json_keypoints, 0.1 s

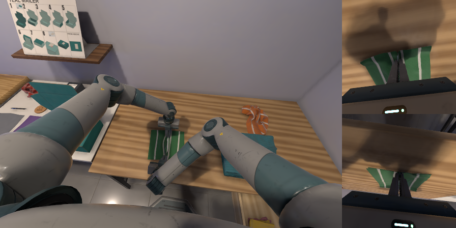R 417 91 820, 69 0 -72, 1 100 0, 5. L 579 93 816, -8 1 -100, 0 -100 -1, 4. Base. Head 8 52. Camera 130 12 1649, 61 9 -79, 14 -99 0
{"right": {"points": [334.3, 90.9, 906.4, 417.2, 78.2, 819.7, 417.4, 103.2, 819.8]}, "left": {"points": [588.4, 91.4, 935.5, 579.1, 80.9, 815.7, 579.2, 104.5, 816.0]}, "base": [0.0, 0.0, 0.000], "head": [0.141, 0.908]}

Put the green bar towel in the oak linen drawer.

{"right": {"points": [334.0, 89.6, 909.9, 416.5, 79.2, 822.8, 416.6, 99.2, 822.9]}, "left": {"points": [588.4, 91.1, 938.3, 579.3, 82.3, 818.6, 579.4, 102.3, 818.8]}, "base": [-0.1, 0.1, 0.001]}
